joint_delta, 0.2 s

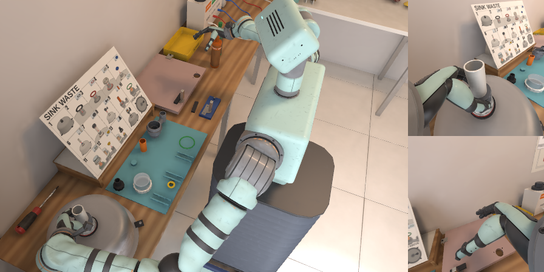R joints -17 59 28 127 74 -54 92, 421 -403 1058, 52 63 -58, 77 -64 0, 81, tips 13 -10 103, 18 89 104, 3 90 105. L joints 18 55 4 74 124 -90 8, 466 422 923, -17 -55 -82, -96 29 0, 45, tips 15 -11 105, 20 -67 105, 5 -68 105. Torso joints 286. Base. Camera 30 682 1839, 19 -61 -77, -93 -37 6

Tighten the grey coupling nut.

R501500499500500500501500t500500500i500500500 L562501468418561410449485t498485498i499504500m500504500 B500500500
